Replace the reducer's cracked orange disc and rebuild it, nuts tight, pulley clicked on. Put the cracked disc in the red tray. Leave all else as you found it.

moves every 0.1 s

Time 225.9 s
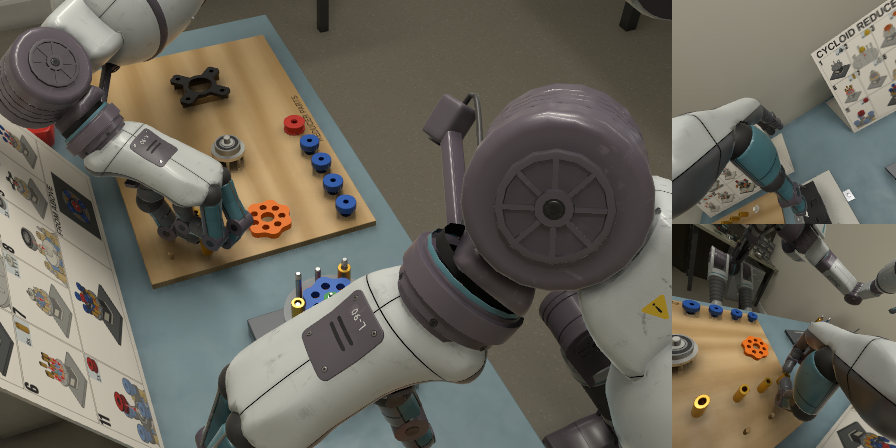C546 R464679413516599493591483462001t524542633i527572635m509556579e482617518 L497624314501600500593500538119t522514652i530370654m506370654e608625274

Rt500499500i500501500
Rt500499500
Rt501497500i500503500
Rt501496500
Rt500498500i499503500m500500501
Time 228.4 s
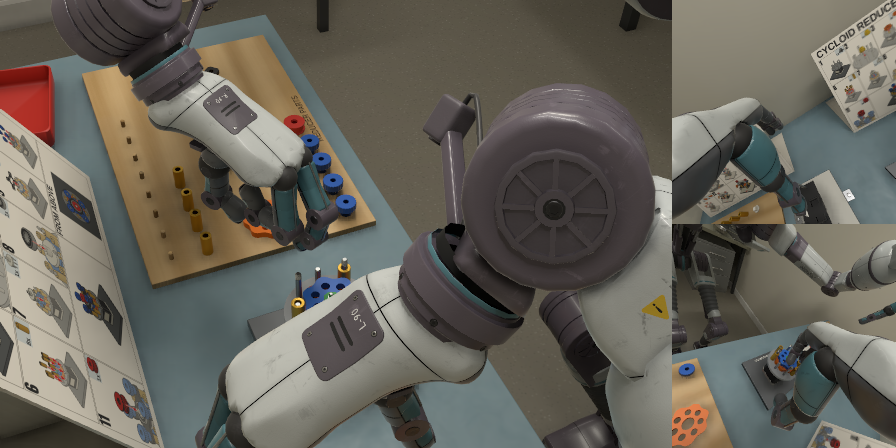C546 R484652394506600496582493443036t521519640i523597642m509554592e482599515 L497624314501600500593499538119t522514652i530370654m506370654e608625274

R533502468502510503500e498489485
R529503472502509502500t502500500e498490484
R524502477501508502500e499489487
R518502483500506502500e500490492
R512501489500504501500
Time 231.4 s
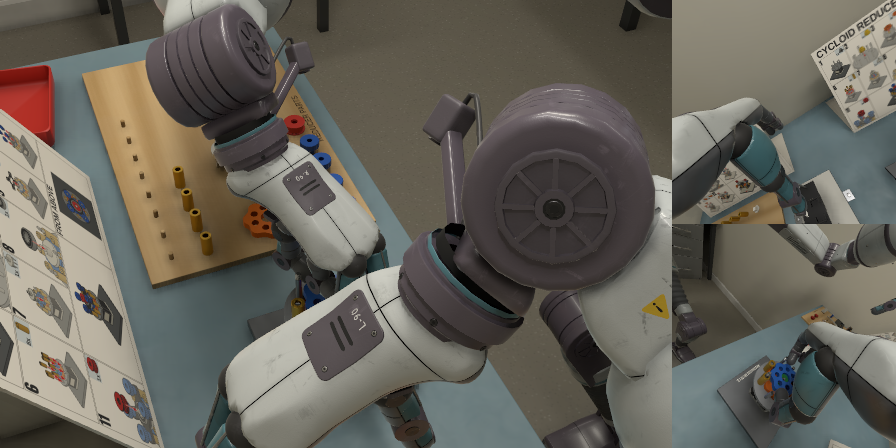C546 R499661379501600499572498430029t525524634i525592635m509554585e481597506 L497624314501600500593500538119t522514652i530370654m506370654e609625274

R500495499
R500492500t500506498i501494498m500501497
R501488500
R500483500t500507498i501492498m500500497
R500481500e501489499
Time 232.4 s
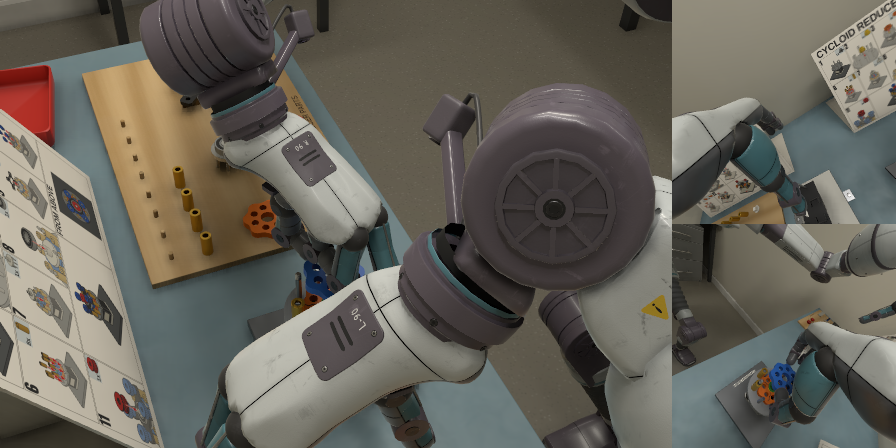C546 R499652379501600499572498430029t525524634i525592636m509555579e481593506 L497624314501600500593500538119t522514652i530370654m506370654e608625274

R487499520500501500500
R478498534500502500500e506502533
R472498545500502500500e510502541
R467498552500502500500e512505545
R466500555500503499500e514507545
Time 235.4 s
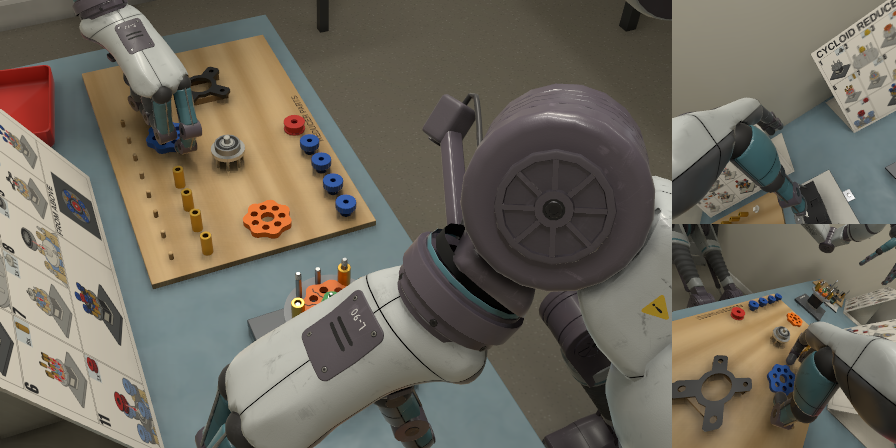C546 R446680463501600499561499421034t523520640i523596641m509553590e502611560 L497624314501600500593499538119t522514652i530370654m506370654e608625274

R500492500e500494500
R501483499m500501502e501491501
R504472493500501500500e501490501
R509466485500503500500t501502496i500499497m500500501e501488500
R519470469500507500500t501505494i501495494e499490498
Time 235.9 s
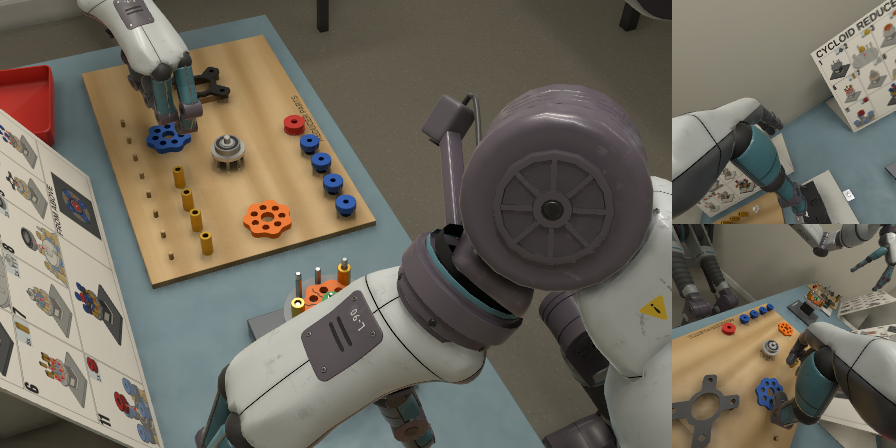C546 R447670460501600499559499420034t523521639i523595641m509554593e503607560 L497624314501600500593499538119t522514652i530370654m506370654e608625274

R528478454499510499500t501508494i501492494e497491495
R533486448499511499500t501510497i502491497e495494493
R532484446498511500500t501508499e494491491
R534485447499511499500i500495500e493490489
R534483446498511499500t500501500i500496500e490488484
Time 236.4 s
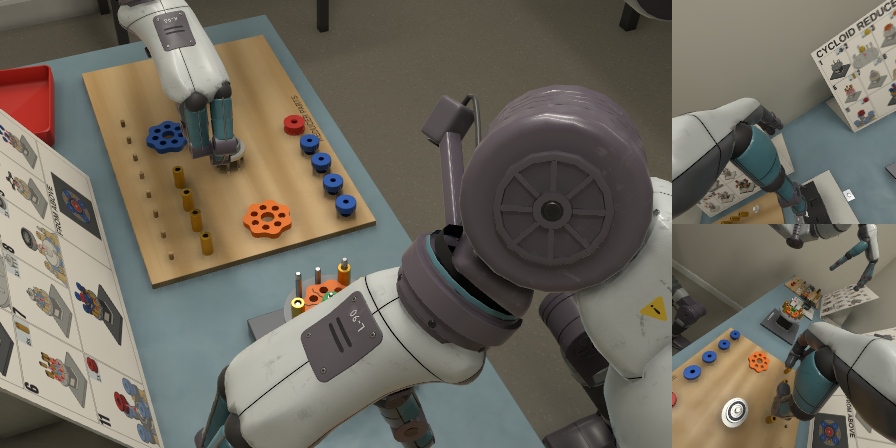C546 R463660435501600498543498410016t524533633i526585635m508554593e500602556 L497624314501600500593499538119t522514652i530370654m506370654e608625274

R534484446498511500500e489486482
R534487447498511500500t500501500e489487480
R533487446498511500500t500498500e488482476
R534491446498511500500t500501499i500497499m500500498e487480471
R534495445498511500500t500501500i500499500m501500500e486479466
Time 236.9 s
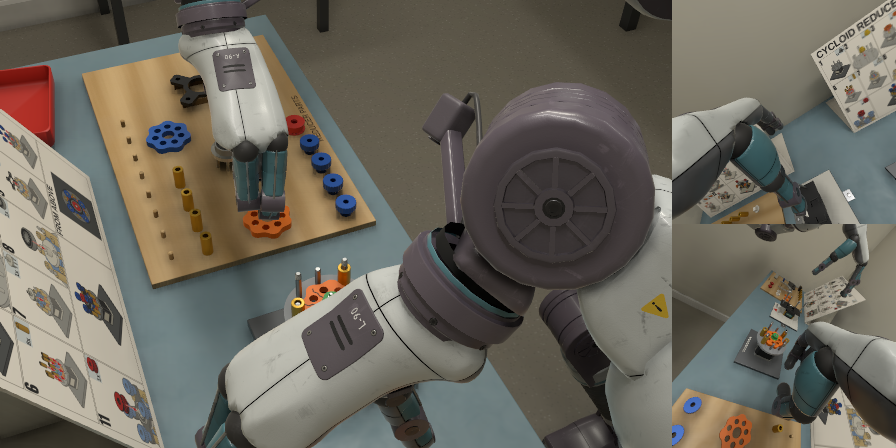C546 R483652404501600496522496403014t524533633i526581635m508554592e493593543 L497624314501600500593499538119t522514652i530370654m506370654e608625274

R534500445498511500500t500501500m500500501e486478461
R532502447498511500500t500503499i500497499m500500499e487478459
R530505453498510500500t500502500i500501500m499500500e490477460
R523503464498507500500e493482468
R516502476498505500500t500500501m500500501e496488478
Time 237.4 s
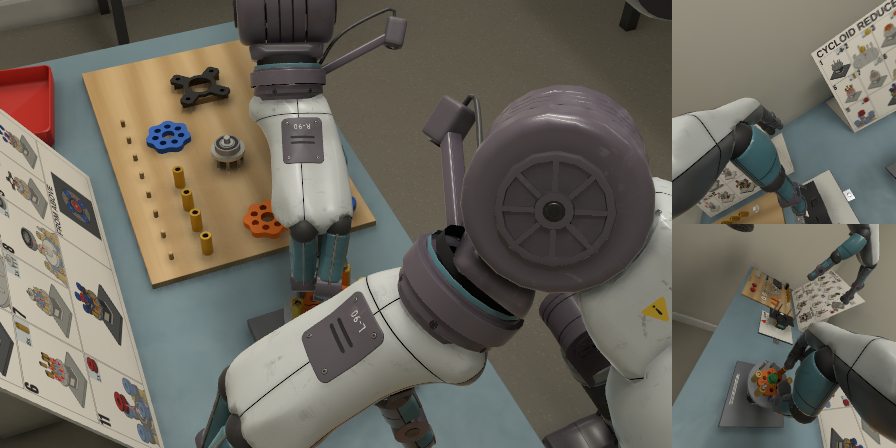C546 R497653381501600495506495400012t524536633i526581635m508554593e487581522 L497624314501600500593499538119t522514652i530370654m506370654e608625274

R508501489e499493489
Re500498497
hold
R499500500
hold
hold
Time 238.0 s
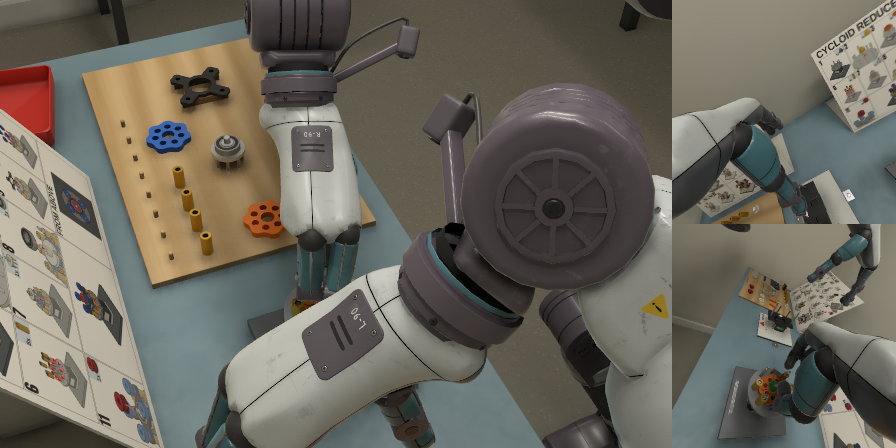C546 R498654379500600494505494400012t524535634i526581635m508554593e487580519 L497624314501600500593500538119t522514652i530370654m506370654e608625274

R500508500
R500515500
R500518500
R499515500
R500512500
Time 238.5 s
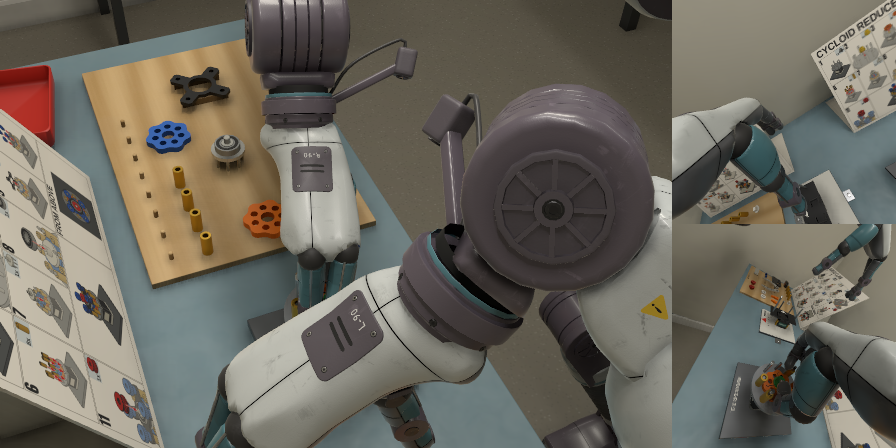C546 R498660379500600494505494400012t524535634i526581635m508554593e486583519 L497624314501600500593499538119t522514652i530370654m506370654e608625274

R500509500e499502499
R500505500e500498499
hold
hold
Rt499501500i500499500
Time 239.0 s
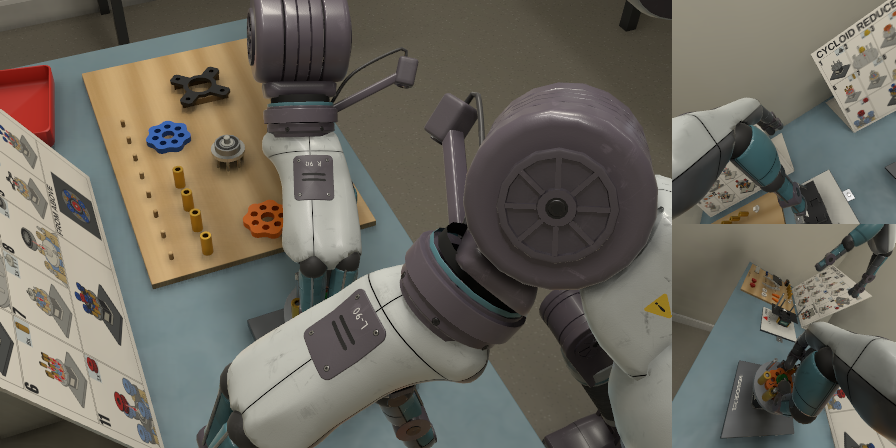C546 R499662379500600494505494400012t525536633i526581635m508554593e486583518 L497624314501600500593500538119t522514652i530370654m506370654e609625274

Rt499504500i500495500
hold
Ri501495500
Ri500495500
Ri500495500
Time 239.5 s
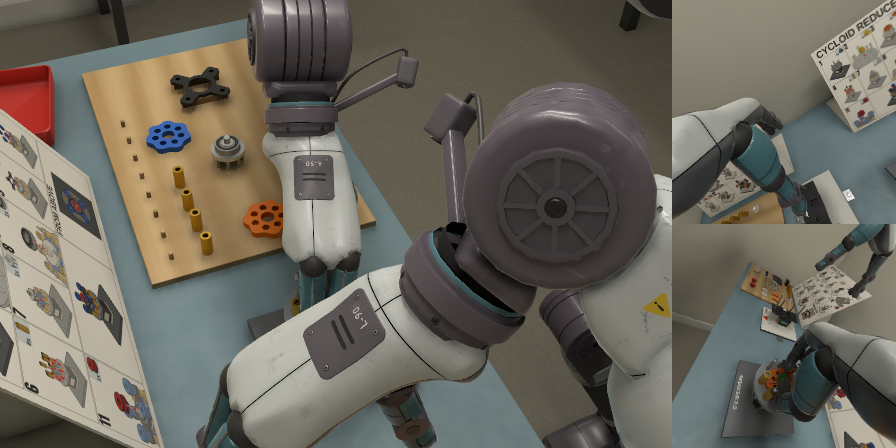C546 R499662379500600494505494400005t525539633i527575635m508554593e486583518 L497624314501600500593500538119t522514652i530370654m506370654e609625274

Rt499503500i500495500
Rt499504500i500495500
Rt499504500i500495500
Rt499500500i500499500
Rt500502499i501498499m500500499
Rt500503498i501497498m500500496
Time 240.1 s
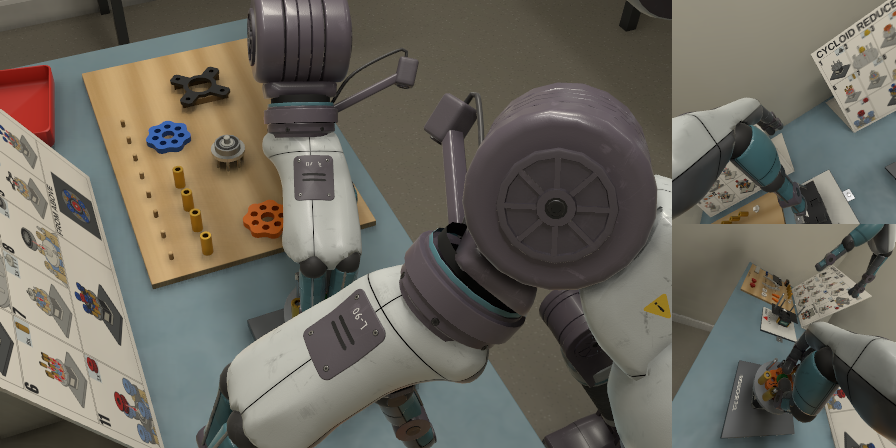C546 R499662379500600494505494400002t525540633i527570636m508554593e486583518 L497624314501600500593500538119t522514652i530370654m506370654e609625274

hold
Rm500500496
Rt499504499m500500496
hold
Rt500504499m500500496
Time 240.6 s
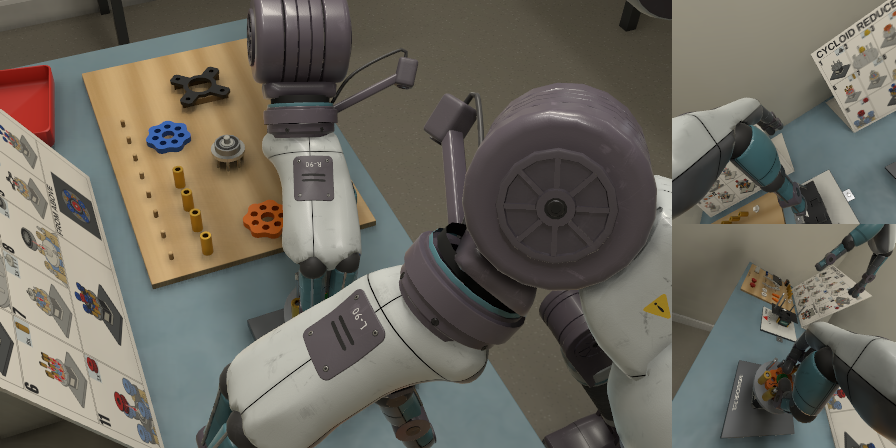C546 R499662379500600494505494400002t525540633i528570636m508554586e486583518 L497624314501600500593500538119t522514652i530370654m506370654e609625274

hold
Ri500496498m500500496
hold
R499499500m500500496
R499497500
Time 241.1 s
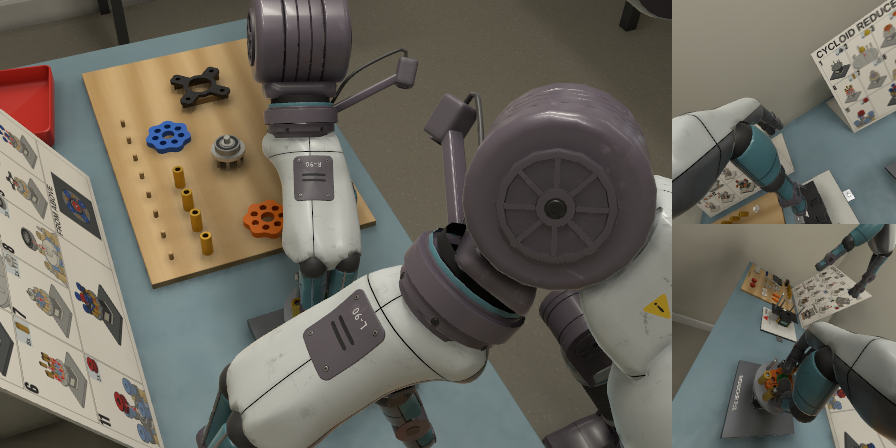C546 R499662379500600494505494400002t525540633i527570635m509554581e486583518 L497624314501600500593500538119t522514652i530370654m506370654e609625274

R499494499i501497498m500501498
R500492499t499502499i500499499m500501501
R500489500m500500503
R500486500t500503499m500500504
R500483500t500502499m500500503
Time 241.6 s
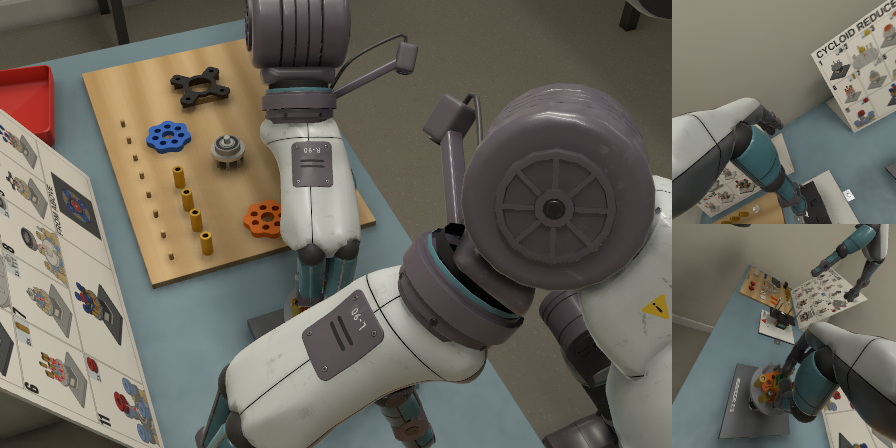C546 R498657379500600494505494400002t524541633i527570635m509555582e486582519 L497624314501600500593500538119t522514652i530370654m506370654e609625274

R500482500t501503499i501497499m500500503
R500488500e503491501
Re502493499
hold
hold
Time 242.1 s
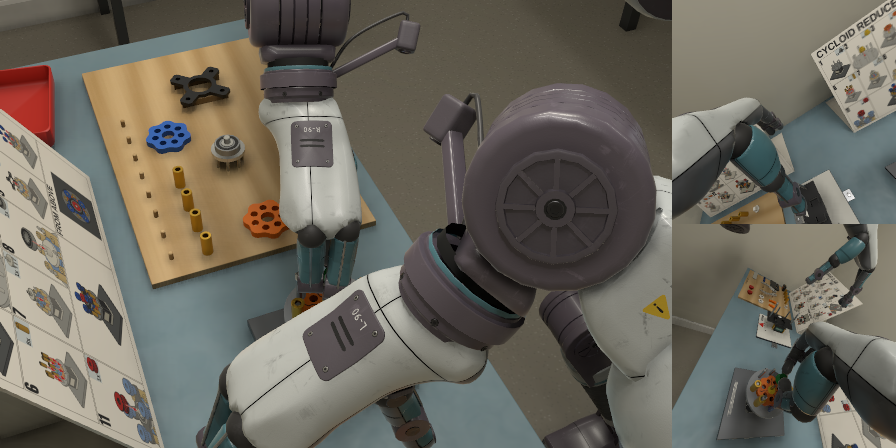C546 R498652379500600494505494400001t525541633i528570636m508555585e487579519 L497624314501600500593500538119t522514652i530370654m506370654e608625274

R498499510500499500500
R495498523
R490498540500498500500
R487498552500496500500e516518552
R485500560500495499500e522519559
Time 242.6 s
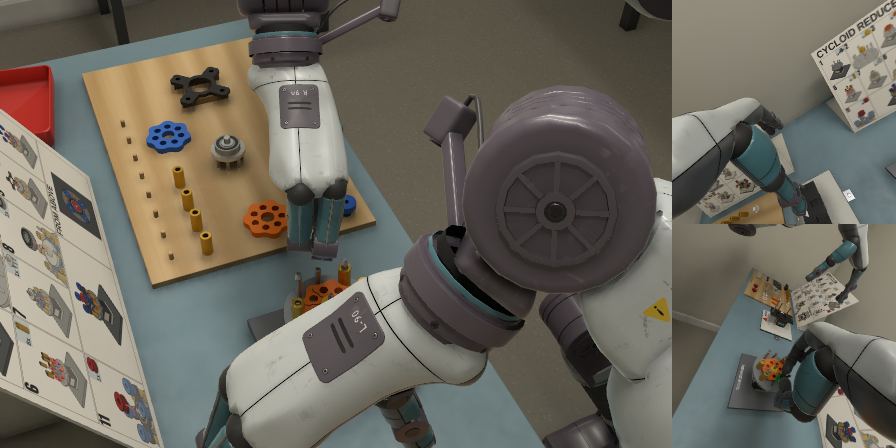C546 R495651393500600493508493401001t525541633i528570636m508555585e492584535 L497624314501600500593500538119t522514652i530370654m506370654e609625274

R485502563500495499500e526522559
R485509563501496499500m500500499e527526554
R485516562501496500500t500504498i500496498m500500498e529526550
R485522560501495500500m500500497e530525546
R486526560501495499500t501505498m500500497e531525542
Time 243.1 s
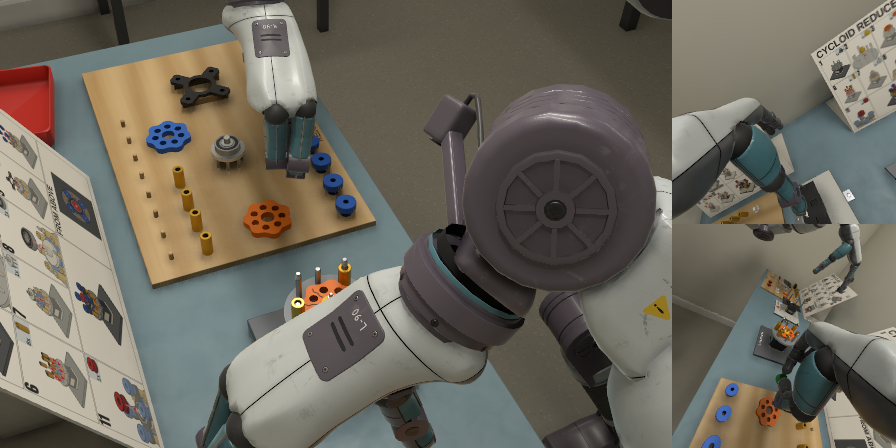C546 R487657425500600493516493402001t525541633i527570635m509555583e506597563 L497624314501600500593500538119t522514652i530370654m506370654e609625274

R486529558501496499500m500501497e530523536
R487531553501496499500m500501497e528520531
R492536536e517516517
R496539518e506513506
R498532505e500507501
